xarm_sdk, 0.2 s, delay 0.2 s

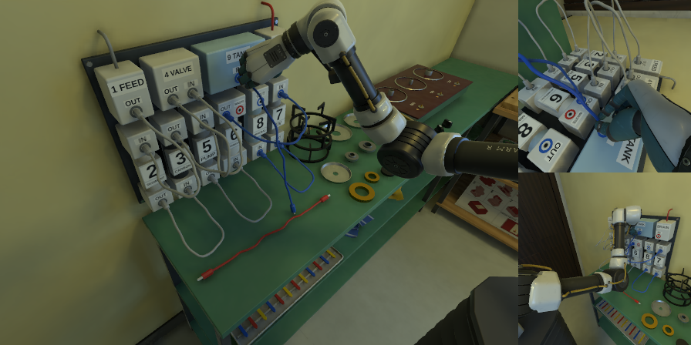R 611 -470 1176, 54 -53 -65, 58 80 -17, 0, tips 16 37 125, 16 54 126, 6 44 74, -10 40 66, -21 39 59. Base. Camera 436 169 1481, 17 -72 -67, -97 -24 1
arm.set_servo_cartesian([611.1, -470.2, 1176.3, -165.3, 47.9, 155.1])
arm.set_gripper_position(0)
arm.move_thumb(15.5, 37.2, 125.0)
arm.move_index(16.2, 54.3, 126.2)
arm.move_middle(6.4, 43.8, 74.3)
arm.move_ring(-9.8, 40.3, 66.3)
arm.move_little(-21.1, 39.0, 59.5)
base.move(0.0, 0.0, 0.0)

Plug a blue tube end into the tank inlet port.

arm.set_servo_cartesian([616.3, -473.6, 1176.8, -165.3, 47.9, 155.1])
arm.move_thumb(21.1, 81.2, 98.9)
arm.move_index(26.1, 9.3, 96.3)
arm.move_middle(6.4, 43.8, 71.3)
arm.move_ring(-9.8, 40.2, 63.3)
arm.move_little(-20.2, 39.0, 56.3)
